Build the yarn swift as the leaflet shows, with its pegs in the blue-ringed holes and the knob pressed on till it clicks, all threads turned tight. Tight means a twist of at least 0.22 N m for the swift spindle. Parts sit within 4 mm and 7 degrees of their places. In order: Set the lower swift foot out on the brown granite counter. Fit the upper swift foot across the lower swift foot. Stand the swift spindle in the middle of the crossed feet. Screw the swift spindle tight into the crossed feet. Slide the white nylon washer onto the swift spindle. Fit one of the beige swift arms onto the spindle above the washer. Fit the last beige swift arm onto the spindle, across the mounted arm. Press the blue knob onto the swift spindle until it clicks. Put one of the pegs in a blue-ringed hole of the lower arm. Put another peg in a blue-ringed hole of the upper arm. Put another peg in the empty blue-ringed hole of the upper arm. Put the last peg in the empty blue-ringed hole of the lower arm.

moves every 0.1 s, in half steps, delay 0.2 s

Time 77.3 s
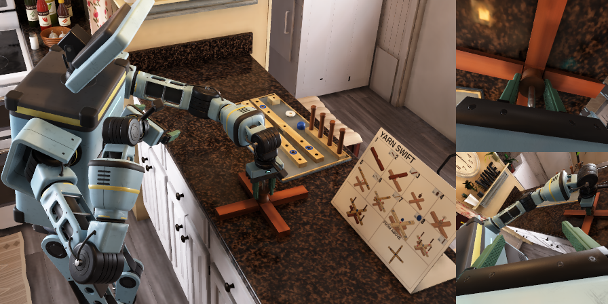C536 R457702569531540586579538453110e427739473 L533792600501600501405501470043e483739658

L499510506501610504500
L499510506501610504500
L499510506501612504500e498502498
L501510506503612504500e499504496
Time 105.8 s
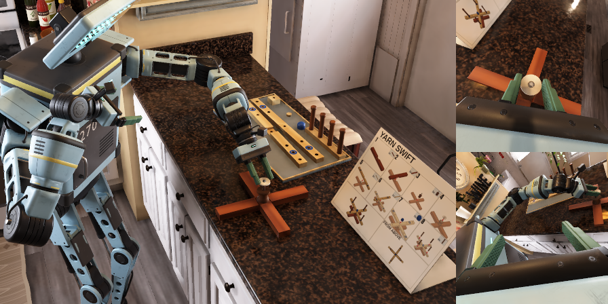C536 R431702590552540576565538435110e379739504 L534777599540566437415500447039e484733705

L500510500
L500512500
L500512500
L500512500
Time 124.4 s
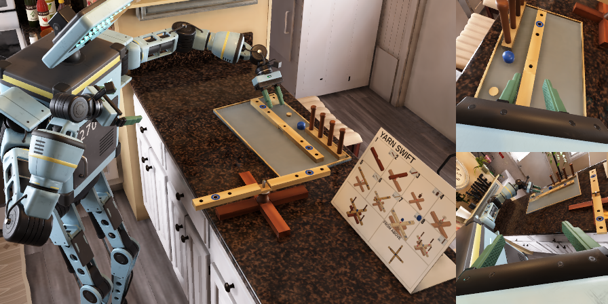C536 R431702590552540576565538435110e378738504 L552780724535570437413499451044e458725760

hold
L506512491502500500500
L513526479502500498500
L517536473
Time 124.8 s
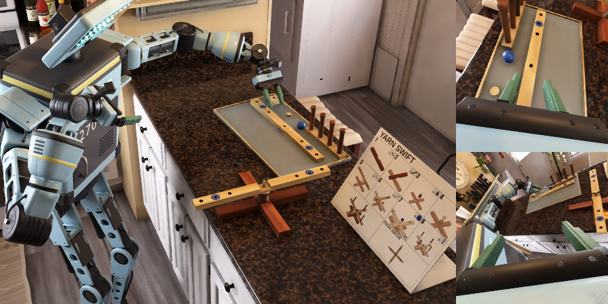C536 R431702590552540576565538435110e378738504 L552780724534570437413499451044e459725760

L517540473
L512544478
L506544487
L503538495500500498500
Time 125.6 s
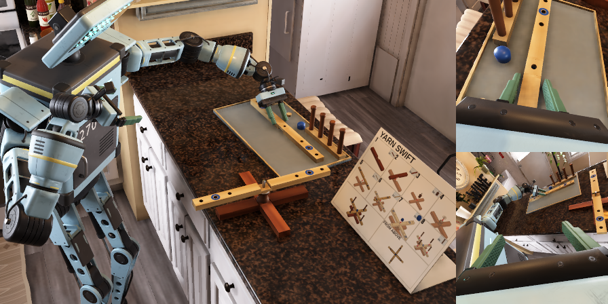C536 R431702590552540576565538435110e378738504 L557796718535570437413500451044e464733752

hold
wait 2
L500500502500500500460
L500500502500500500460
L500500500500500500463
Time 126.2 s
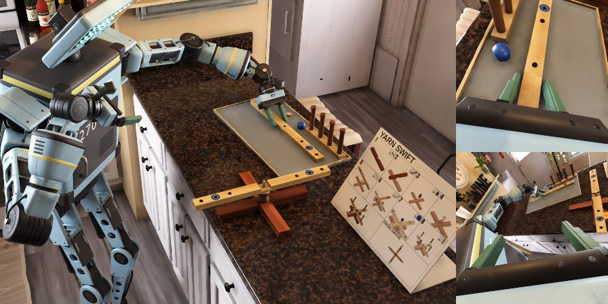C536 R431702590552540576565538435110e378738504 L557797718535570437413500451044e465734752

hold
L500492498
L500476500
L500454498
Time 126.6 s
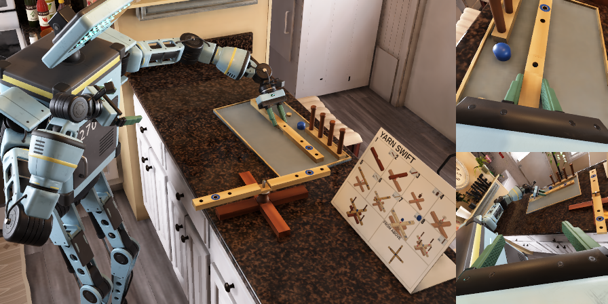C536 R431702590552540576565538435110e378738504 L557797718535570437413500451034e465734752

L499440494
L490436475
L478446445
L468456420500502498500e483470521
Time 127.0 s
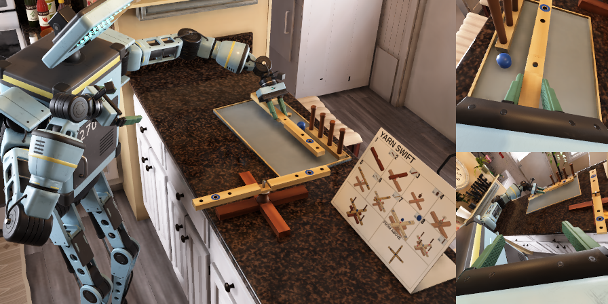C536 R431702590552540576565538435110e378738504 L556787717535570438413501451034e463730754

L462462411500504500500
L461462407498504500500
L462466411
L461466407498504498500
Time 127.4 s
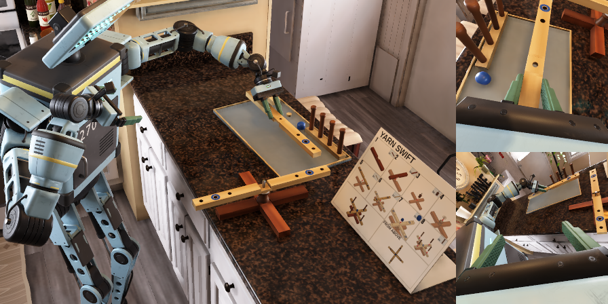C536 R431702590552540576565538435110e379739504 L549778700535570438412501452034e460724759

L461468407
L461472407
L461476407500502500500e519480480
L459480406500504500500
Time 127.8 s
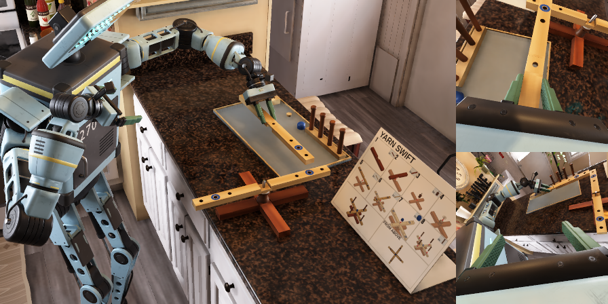C536 R431702590552540576565538435110e379738504 L541771680534570437411501454034e460721758

L458484404498504500500
L458492404
L458496404498502500500
L458498404500504498500e536482451
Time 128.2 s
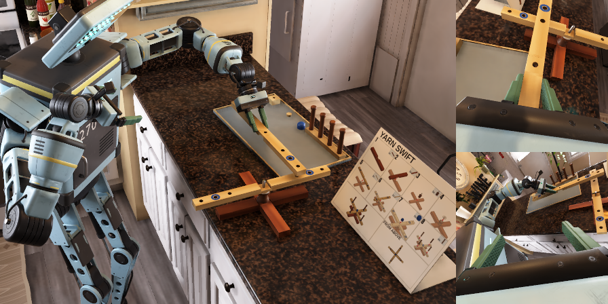C536 R431702590552540576565538435110e378738504 L532768659532570436411500455034e465717753

L458500404
L461498409498502500500
L465496415498502500500
L469498428
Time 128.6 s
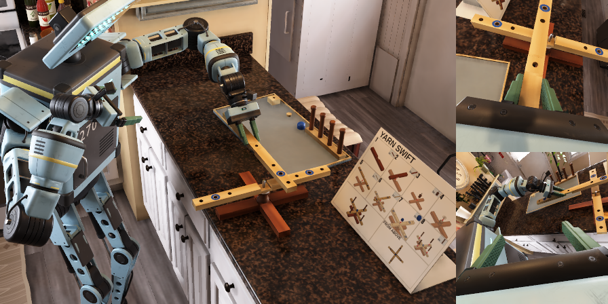C536 R431702590552540576565538435110e379739504 L523768639532570436410501457034e472714743

L476500445498502500500e519492458
L483500464e511492472
L493498485e506498487
L498498498
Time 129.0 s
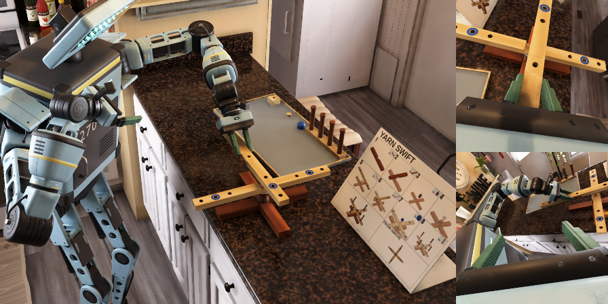C536 R431702590552540576565538435110e379738504 L517768624530570435409500458034e478713732

hold
hold
hold
B501500500
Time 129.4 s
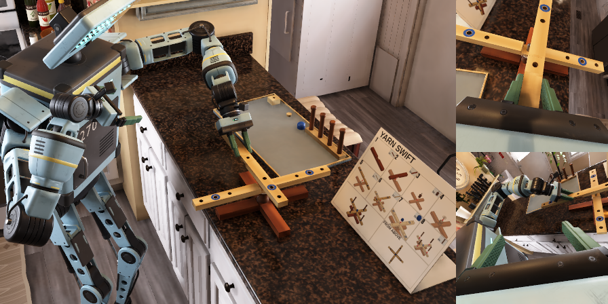C536 R431702590552540576565538435110e379739504 L517768623530569435409500458034e479713731

B510502500
B524506499
L508502499500500500500 B538509498
B545511497
B542510498
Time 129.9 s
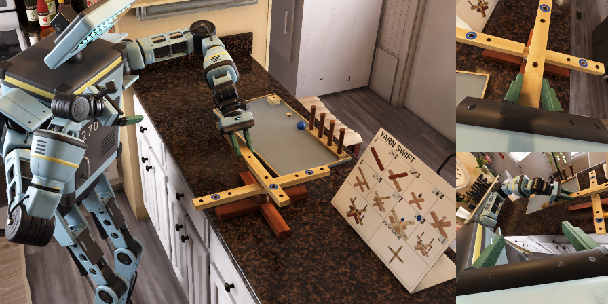C536 R434701589552540575566538435110e383738503 L520767623531569435409501458034e483712730

B529507499
B512503499
hold
hold
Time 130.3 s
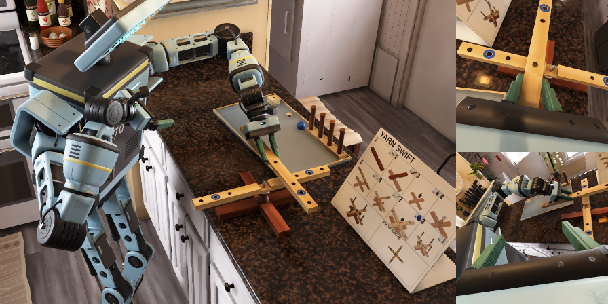C536 R455702585552541575565539434110e400739501 L540769619529570435409500459034e501712726

hold
hold
hold
hold
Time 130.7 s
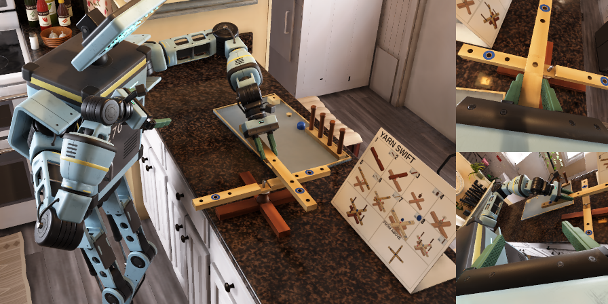C536 R452702586552540575565538434110e400738501 L538767619530569435409501459034e501712726

hold
hold
hold
L489502482
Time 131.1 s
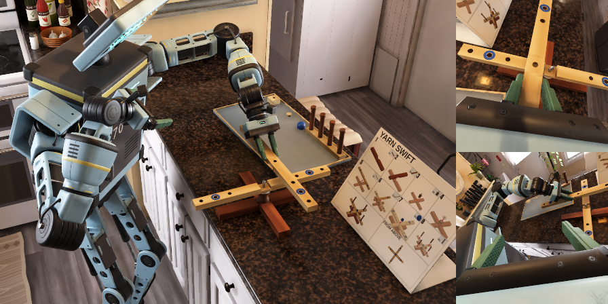C536 R453702586552540575565538434110e400738501 L539768619530570435409500459034e502712726

L473502464500502500500
L463504454
L465506453498502498500
L473516462498502498500
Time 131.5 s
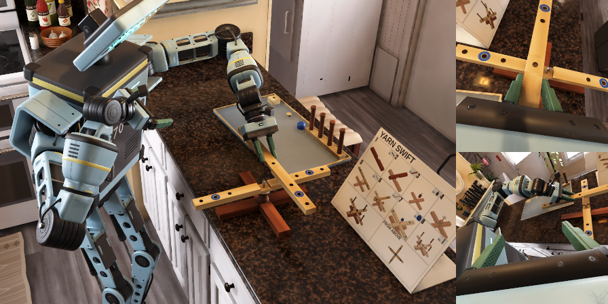C536 R453702586552540575565538434110e400739501 L536768615529570435409500459034e503713723

L481524475500502500500e508510474
L492524489e505508485
L497520496e503508495
L498514500
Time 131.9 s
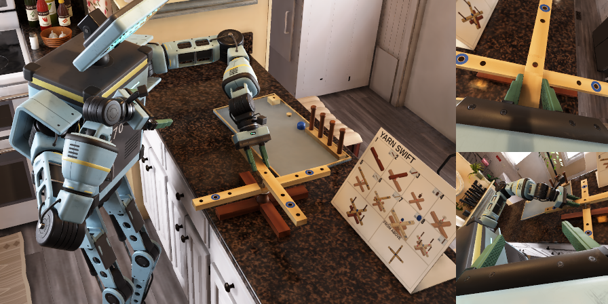C536 R453702586552540575565538434110e400739501 L530772607529570434408501460034e505715717

L500500500
hold
hold
hold
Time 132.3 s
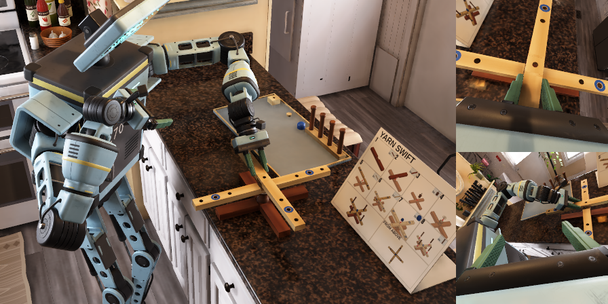C536 R453702586552540575565538434110e400738501 L530775606529570434408501461034e505716716

L500502502
L498508502498500500500
L498510502
L500510502
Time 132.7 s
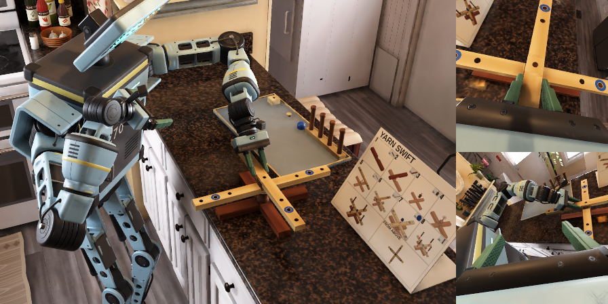C536 R453702586552540575565538434110e400739501 L530775607529570434408501461034e505717716

L500510500
L500512500
L500512498
L500510500
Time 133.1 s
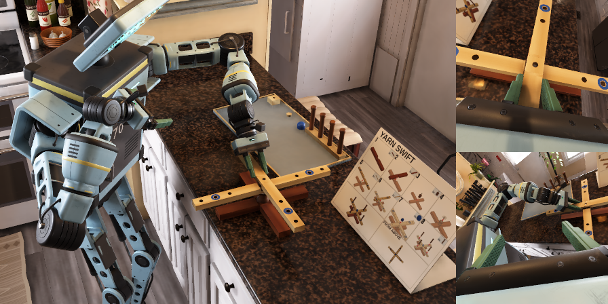C536 R453702586552540575565538434110e400739501 L530778607528569434408500461034e505718716

L500510500
L500510498
L500510498
L500510498
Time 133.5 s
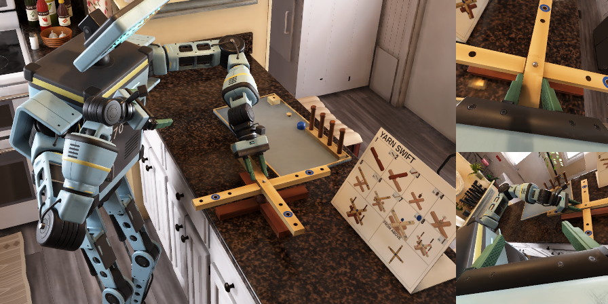C536 R453702586552540575565538434110e400739501 L530780607528570434408500461034e506720716

L500514500
L500510498
hold
L500504500
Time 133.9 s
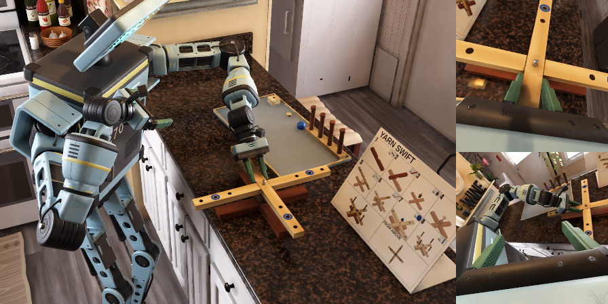C536 R453702586552540575565538434110e400739501 L530783607529570434408500461034e506722716

hold
hold
L500500500500500500500
hold
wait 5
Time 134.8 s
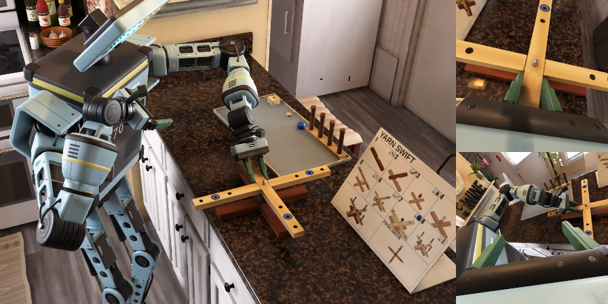C536 R453702586552540575565538434110e400739501 L530783607529569434408500461034e506722716

hold
L500500500500500500516
hold
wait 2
L500498500
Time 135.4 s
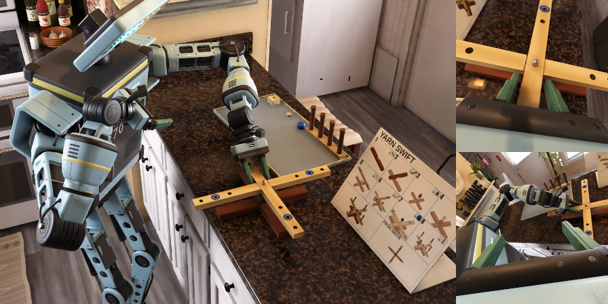C536 R453702586552540575565538434110e400739501 L530783607529569434408500461050e506722716

L498486502
L497468509
L499448516
L503440530500496500500
L517458560500488500500e479474554
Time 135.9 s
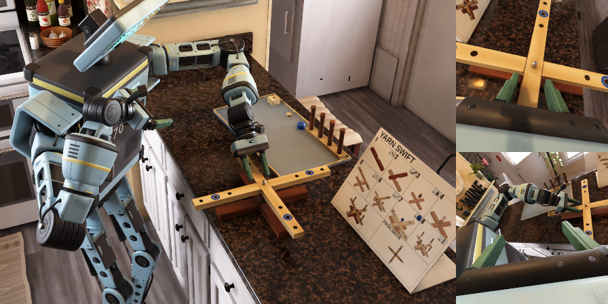C536 R453702586552540575565538434110e400739501 L530778608529569434408500460050e505721717

L532486590500480500500e472490570
L543502604500476502500e465502577
L543510606500476502500e462508574
L543506604500476500500e458508571
